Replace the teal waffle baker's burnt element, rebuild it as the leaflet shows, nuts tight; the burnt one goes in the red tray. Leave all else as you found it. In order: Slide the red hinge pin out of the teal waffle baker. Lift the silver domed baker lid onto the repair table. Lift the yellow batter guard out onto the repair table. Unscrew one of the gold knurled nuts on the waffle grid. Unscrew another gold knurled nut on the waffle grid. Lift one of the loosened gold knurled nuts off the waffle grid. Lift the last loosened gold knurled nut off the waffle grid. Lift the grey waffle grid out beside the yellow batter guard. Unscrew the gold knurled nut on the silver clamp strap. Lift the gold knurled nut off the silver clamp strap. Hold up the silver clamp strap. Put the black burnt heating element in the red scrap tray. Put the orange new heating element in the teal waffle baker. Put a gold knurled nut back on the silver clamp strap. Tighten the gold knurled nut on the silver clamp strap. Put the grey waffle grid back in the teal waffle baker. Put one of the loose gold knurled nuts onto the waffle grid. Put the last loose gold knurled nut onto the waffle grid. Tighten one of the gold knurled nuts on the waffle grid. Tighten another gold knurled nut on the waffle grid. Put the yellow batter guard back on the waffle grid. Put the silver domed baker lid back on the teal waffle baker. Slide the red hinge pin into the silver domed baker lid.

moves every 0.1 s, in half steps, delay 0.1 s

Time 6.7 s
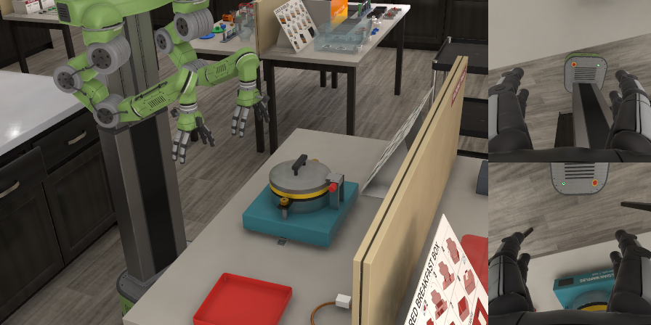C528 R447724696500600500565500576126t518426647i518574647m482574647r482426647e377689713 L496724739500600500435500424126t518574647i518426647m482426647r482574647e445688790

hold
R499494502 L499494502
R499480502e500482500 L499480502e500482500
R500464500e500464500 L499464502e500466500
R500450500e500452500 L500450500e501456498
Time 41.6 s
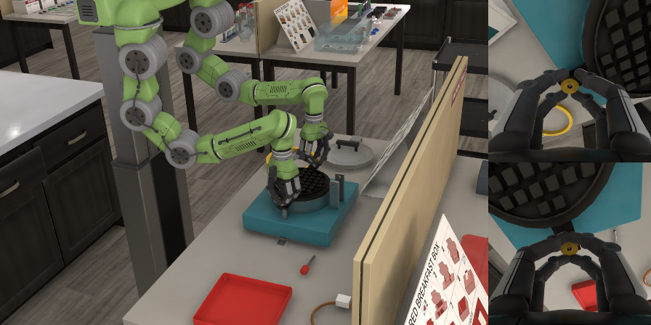C528 R520735626500600501572500430000t519495644i518504643m482504642r482495643e447693639 L549735685500600500415500447006t519513647i518492647m482490647r482510646e483677724

R498498501500488500500t499497504i500503505m500505506r500497505 L498498501500488500500m500499500r500495500
R498498501500448500500 L497498499500448500500t500491497i500511495m500512495r500489495
R496500502500406500500t499498503i500502503m500503504r500499503 L498500501500406500500t500476487i500531479m500533480r500469480
R496502502500382500500t500503498i500494497m500496498r500507497 L498500501500384500500t500465477i500544461m500546462r500456462
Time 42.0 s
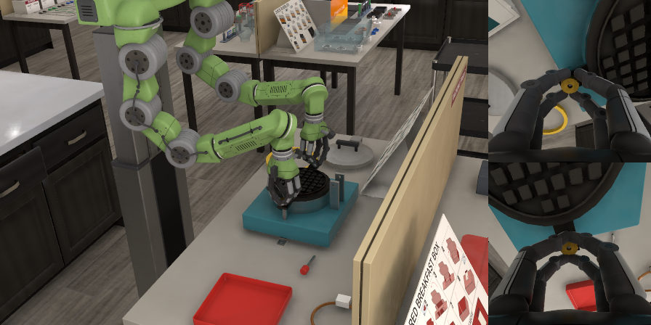C528 R520735626500600501582500443000t519495645i518504645m482503644r482495645e447692639 L549735685500600500425500434001t519512647i518495647m482492646r482506647e483678724

R498504501500376500500t500519489i500472482m500474483r500528482 L497498499500378500500t500466475i500546457m500547457r500454457
R497504499500376500500t500530478i500458465m500460466r500542465 L497496499500378500500
R496502500500378500500t499534474i500455458m500456460r500546457 L497496499500378500500t499469477i500543459m500546458
R496502500500378500500 L497496499500378500500t499501503i500497503m500500502r500499502
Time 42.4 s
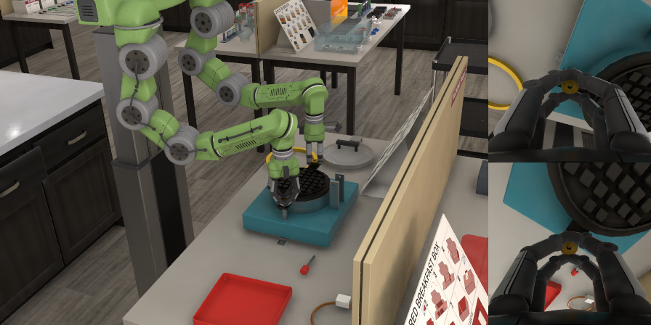C528 R520735626500600501597500526000t519496645i518503645m482502644r482495645e446690639 L549736685500600500502500400000t519505644i518499644m482496645r482505645e483682724

R497502499500376500500e496480502 L499496498500378500500i500498502r500499501
R497502499500378500500m500457461 L498498501500378500500
R497502499500378500500 L498500501500378500500t500496498i500508496m500511495r500489495
R497502499498378501500r500546458 L498500501500376500500t500480488i500529481m500532480r500468480
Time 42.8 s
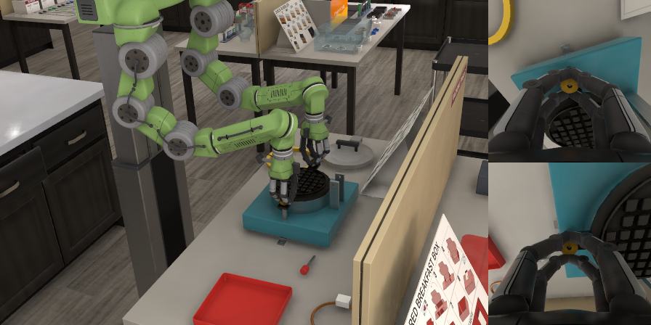C528 R520735626500600501541500591000t519496645i518504645m482501643r482496645e446686639 L549735685500600500579500438000t519506647i518497646m482493647r482506647e484685724

R497502499498378501500 L500500500500376500500t500468477i500542463m500546461r500454461
R497502499500378500500 L500500500500378500500t499465473i500546455m500549453r500451453
R497502499500378500500 L498500501501378502500m500549454
R497502499499378498500t499532475r500547457 L498498501501378502500i500546456r500454456
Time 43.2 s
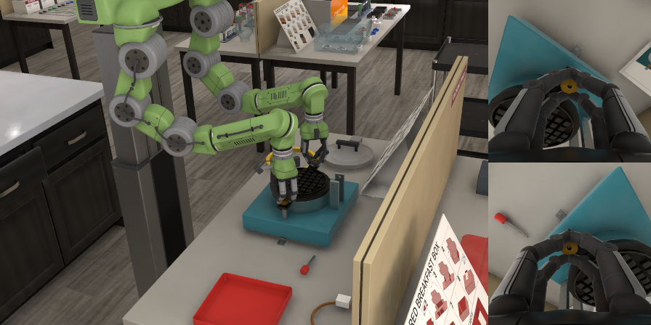C528 R520735626499600500455500589000t519498644i518503645m482501643r482495646e445683640 L549735685500600499597500522000t519504645i518498646m482496646r482503646e484689724

R497502499500376500500 L498498501500378500500
R497502499500376500500e497476499 L498500501500378500500
R499502498500378500500 L498500501500378500500r500453455
R499502498500378500500i500453457 L498498501500378500500r500455456
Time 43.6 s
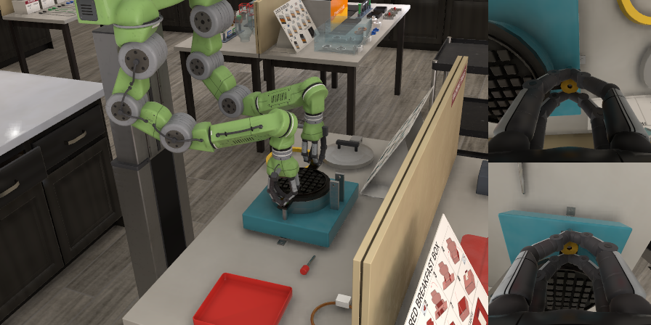C528 R520735626500600500402500521000t519497644i518504645m482501644r482495646e444679640 L549735685500600500544500590000t519504645i518499645m482497646r482502645e485692723

R499502498499378498500 L498498501500378500500m500547455
R499504498499378498500r500547456 L498500501500378500500
R498504501500378500500 L498500501500378500500r500454456
R500502500500378500500i500453456r500546457 L498500501500378500500
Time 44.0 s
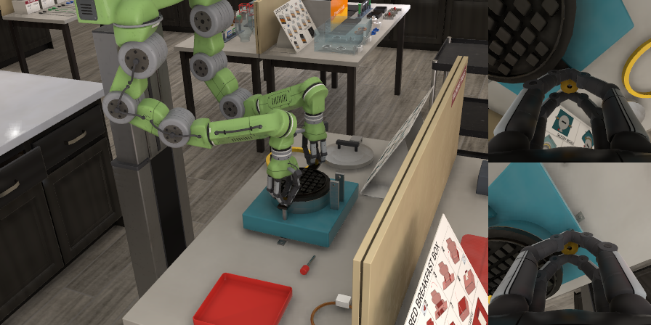C528 R520735626501600500422500438000t520499643i518504646m482501643r482496646e444675640 L549735685501600500458500591000t519504645i518497646m482496646r482502645e486695723

R500502500500378500500t499529477e500500500 L498500501498378501500
R497502499500378500500 L498500501498378501500e505508497
R498502501500386500500i500452454e502500499 L498498501500388500500e503500501
R500504500500426500500r500547456 L498498501500428500500i500546455r500455457
